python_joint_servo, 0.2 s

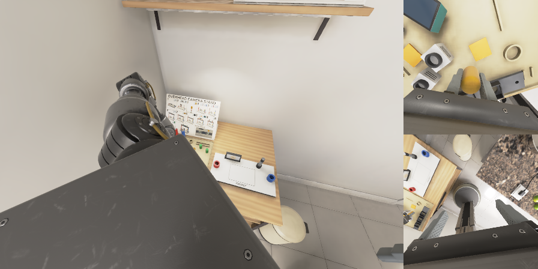R joints 128 28 -92 137 -75 35 -156, 350 -160 536, 0 0 -100, 0 -100 0, 110. L joints 46 80 -118 109 -20 -25 -71, 185 515 61, 0 0 -100, 9 -100 0, 36. Torso joints 920. Base. Head 58 49. Camera 91 67 834, 35 56 -75, 85 -53 0
right.servo_j([2.237, 0.480, -1.597, 2.388, -1.301, 0.604, -2.728])
right.gripper.move(0.110)
left.servo_j([0.805, 1.391, -2.057, 1.900, -0.355, -0.436, -1.235])
left.gripper.move(0.036)
torso.move(0.920)
base.move(0.000, 0.000, 0.000)
head.move(1.008, 0.848)

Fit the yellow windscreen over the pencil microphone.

right.servo_j([2.237, 0.480, -1.597, 2.387, -1.301, 0.604, -2.729])
left.servo_j([0.898, 1.321, -2.000, 1.931, -0.537, -0.469, -1.272])
head.move(1.006, 0.849)
